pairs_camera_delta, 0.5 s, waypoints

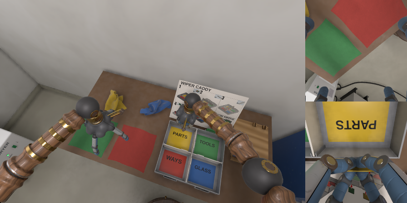R 209 134 1069, 2 49 87, -44 -78 45, 1, tips 0 -10 177, 10 -1 177, -1 11 177, -11 1 178. L -238 157 838, -1 48 88, 95 27 -14, 195, tips 0 110 179, 110 0 179, 0 -110 179, -110 0 179. Base. Camera 1090, 0 -48 -88

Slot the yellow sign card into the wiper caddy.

R: position x=+0 y=+2 z=+4 rotation rx=+0.1 ry=+0.1 rz=+0.0 grip=-1 thumb thumb_x=-1 thumb_y=+7 thumb_z=-4 index index_x=-10 index_y=+2 index_z=-6 middle middle_x=+1 middle_y=-11 middle_z=-6 ring ring_x=+11 ring_y=-3 ring_z=-7 | L: position x=+0 y=+0 z=+0 | base forward=+0 left=+0 turn_left=+0.0
